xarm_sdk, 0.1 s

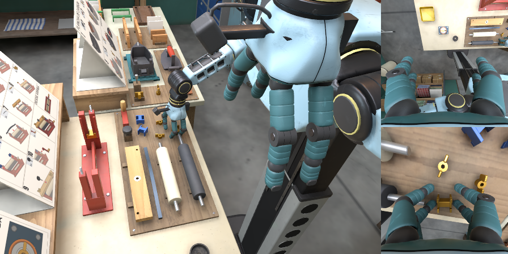R 249 -315 826, 8 2 -100, 26 -97 0, 36, tips 19 -26 131, 19 26 131, -19 26 131, -19 -26 131. L 271 281 1418, 0 0 -100, 0 -100 0, 112, tips 19 66 131, 19 -66 131, -19 -66 131, -19 66 131. Base. Camera 418 487 1636, -21 -69 -69, -97 22 7
right.set_servo_cartesian([248.6, -314.7, 826.3, 179.9, -5.0, 15.0])
right.set_gripper_position(271)
right.move_thumb(18.6, -26.2, 131.0)
right.move_index(18.6, 25.6, 131.0)
right.move_middle(-18.6, 25.6, 131.3)
right.move_ring(-18.6, -25.6, 131.2)
left.set_servo_cartesian([271.1, 280.8, 1418.3, 180.0, 0.1, 0.1])
left.set_gripper_position(850)
left.move_thumb(18.6, 66.1, 131.0)
left.move_index(18.6, -66.1, 131.0)
left.move_middle(-18.6, -66.1, 131.0)
left.move_ring(-18.6, 66.1, 131.0)
base.move(0.0, 0.0, 0.0)

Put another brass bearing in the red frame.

right.set_servo_cartesian([249.0, -314.6, 825.9, 179.8, -5.0, 14.9])
right.set_gripper_position(197)
right.move_thumb(18.6, -21.2, 131.0)
right.move_index(18.6, 20.6, 131.0)
right.move_middle(-18.6, 20.6, 131.2)
right.move_ring(-18.6, -21.5, 130.8)
left.set_servo_cartesian([271.3, 280.8, 1418.2, 180.0, 0.1, 0.1])
base.move(-0.1, 0.0, 0.0)
